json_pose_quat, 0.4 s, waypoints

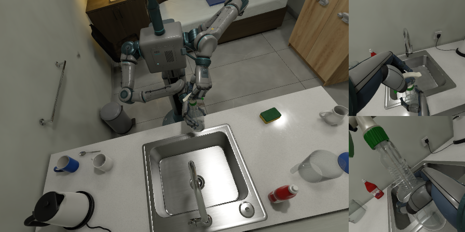R 560 164 150, 59 74 -31, 79 -61 5, 54, tips 17 12 121, 21 85 123, 4 78 123, -13 94 121, -28 89 104. L 542 139 335, 13 -49 -86, -97 -22 -2, 11, tips 20 -34 122, 26 -59 122, 5 -60 123, -13 -55 119, -27 -56 107. Camera 1036 147 961, -53 -12 -84, 5 98 -17
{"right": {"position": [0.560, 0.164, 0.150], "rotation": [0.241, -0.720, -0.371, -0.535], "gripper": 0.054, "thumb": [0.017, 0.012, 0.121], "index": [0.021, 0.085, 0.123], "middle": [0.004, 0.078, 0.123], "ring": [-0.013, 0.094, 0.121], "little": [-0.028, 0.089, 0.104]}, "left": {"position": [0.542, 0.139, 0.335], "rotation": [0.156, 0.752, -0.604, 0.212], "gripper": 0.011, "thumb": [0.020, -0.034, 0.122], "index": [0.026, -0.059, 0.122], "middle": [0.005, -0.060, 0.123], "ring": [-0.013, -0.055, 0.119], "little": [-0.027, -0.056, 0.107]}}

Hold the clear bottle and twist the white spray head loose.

{"right": {"position": [0.565, 0.159, 0.149], "rotation": [0.177, -0.763, -0.273, -0.559], "gripper": 0.040, "thumb": [0.015, 0.047, 0.113], "index": [0.019, 0.071, 0.123], "middle": [0.004, 0.071, 0.122], "little": [-0.024, 0.079, 0.106]}, "left": {"position": [0.543, 0.139, 0.338], "rotation": [0.110, 0.863, -0.429, 0.243], "gripper": 0.001, "thumb": [0.023, -0.075, 0.096], "index": [0.020, -0.038, 0.114], "middle": [0.005, -0.044, 0.114], "ring": [-0.012, -0.049, 0.117], "little": [-0.027, -0.056, 0.108]}}
